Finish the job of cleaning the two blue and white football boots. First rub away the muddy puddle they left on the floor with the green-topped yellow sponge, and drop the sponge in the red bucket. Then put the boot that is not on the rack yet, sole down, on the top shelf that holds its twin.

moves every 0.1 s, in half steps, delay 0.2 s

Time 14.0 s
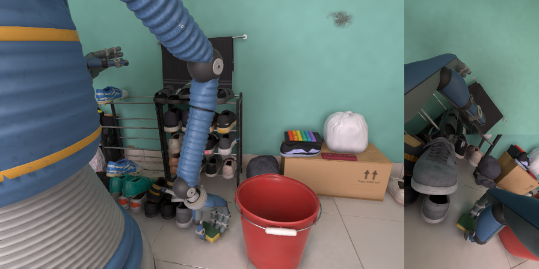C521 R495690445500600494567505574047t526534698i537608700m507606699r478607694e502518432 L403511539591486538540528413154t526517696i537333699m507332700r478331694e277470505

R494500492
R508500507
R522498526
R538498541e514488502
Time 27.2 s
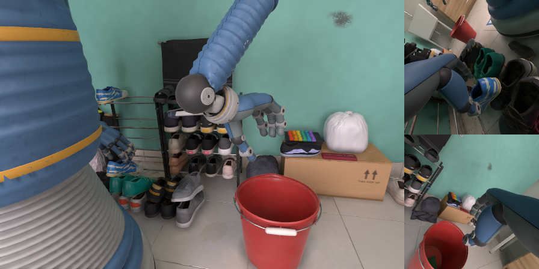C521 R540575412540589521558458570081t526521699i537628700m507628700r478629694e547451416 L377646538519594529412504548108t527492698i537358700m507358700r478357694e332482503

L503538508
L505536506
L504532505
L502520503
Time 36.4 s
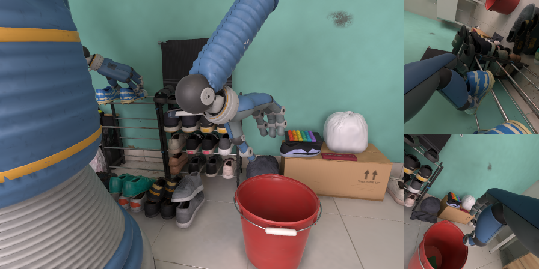C521 R540575412540589521558458570081t526521699i537628700m507628700r478629694e547452416 L396561581516576563403502523055t527469698i537387700m507388700r478393694e315416507

Lt500501500i500499500m500499500r500499500
Lt500502500i500498500m500498500r500497500
Lt500503500i500497500m500497500r500496500
Lt500503500i500496500m500496500r500495500
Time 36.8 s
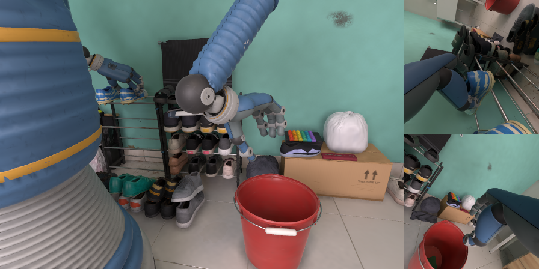C521 R540575412540589521558458570081t526521699i537628700m507628700r478629694e547452416 L396561581516576563403502523060t527471698i537385700m507386700r478392694e315417507

Lt500510500i500487500m500486500r500485500
Lt500517500i500481500m500481500r500474500
Lt500514500i500483500m500481500
Lr500486500
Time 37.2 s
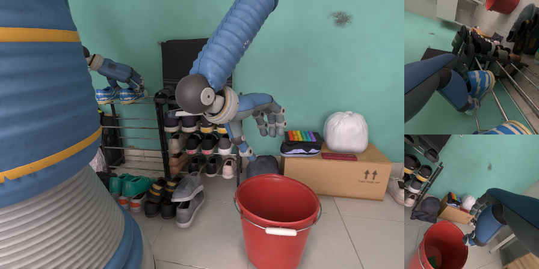C521 R540575412540589521558458570081t526521699i537628700m507628700r478629694e547452416 L396561581516576563403502523083t527481698i537372700m507373700r478376694e315417507

Lt500502500
hold
L498494497
L497480490
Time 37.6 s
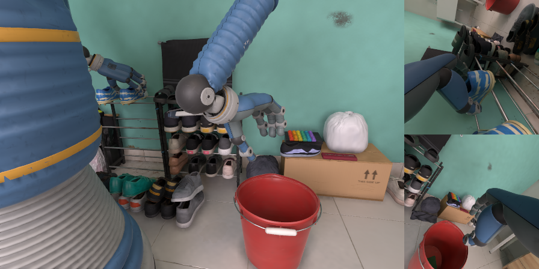C521 R540575412540589521558458570081t526521699i537628700m507628700r478629694e547452416 L396561581516576563403502523101t527489698i537363700m507362700r478362694e315417507

L494460482
L493434470e482446483
L489416458
L484408442
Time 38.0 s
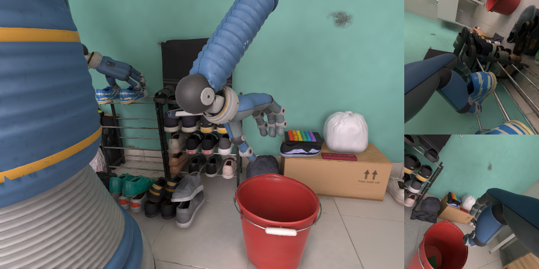C521 R540575412540589521558458570081t526521699i537628700m507628700r478629694e547452416 L395555579516576563403502523101t527489698i537363700m507362700r478362694e314410505

L482412426
L477424410
L475434396
L472438389
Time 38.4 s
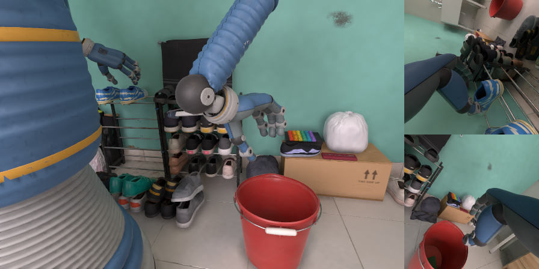C521 R540575412540589521558458569081t526521699i537628700m507628700r478629694e547452416 L392539566517576563403502523101t527489698i537363700m507362700r478362694e310392497

L473440388
L473442390
L475448396
L479458418
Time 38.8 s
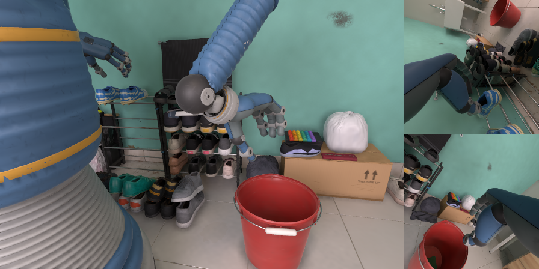C521 R540575412540589521558458569081t526521699i537628700m507628700r478629694e547452416 L387528545517575564403503523101t527489698i537363700m507362700r478362694e310376486

L486470441
L492484469
L496492485
hold
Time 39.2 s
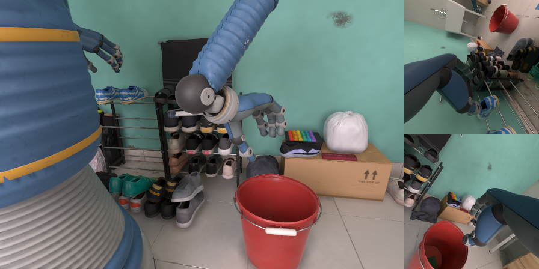C521 R540575412540589521558458569081t526521699i537628700m507628700r478629694e547451416 L384521533517576563403502523101t527489698i537363700m507362700r478362694e310368478

hold
L499498498
hold
hold
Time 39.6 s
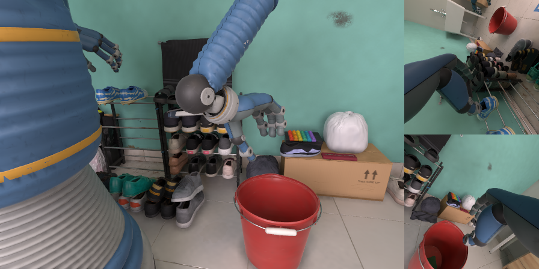C521 R540575412540589521558458570081t526521699i537628700m507628700r478629694e547451416 L384521533516576563403502523101t527489698i537363700m507362700r478362694e310367478

hold
hold
hold
hold
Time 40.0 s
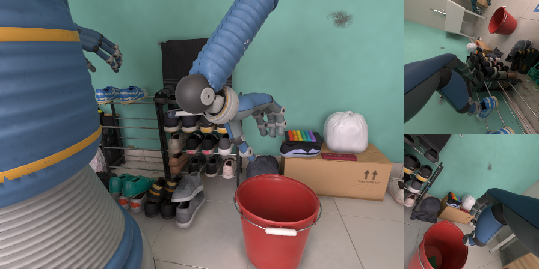C521 R540575412540589521558458570081t526521699i537628700m507628700r478629694e547451416 L384521533516576563403502523101t527489698i537363700m507362700r478362694e310368478

hold
hold
hold
hold
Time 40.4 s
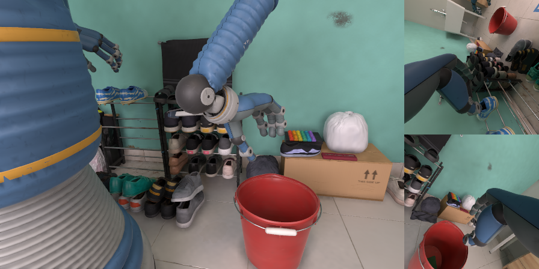C521 R540575412540589521558458570081t526521699i537628700m507628700r478629694e547451416 L384521533516576563403502523101t527489698i537363700m507362700r478362694e310368478

hold
hold
hold
hold
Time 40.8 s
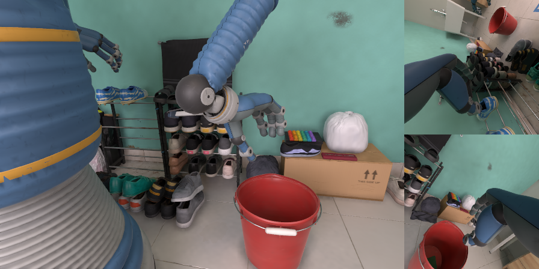C521 R540575412540589521558458570081t526521699i537628700m507628700r478629694e547451416 L384521533516576563403502523101t527489698i537363700m507362700r478362694e310368478

done
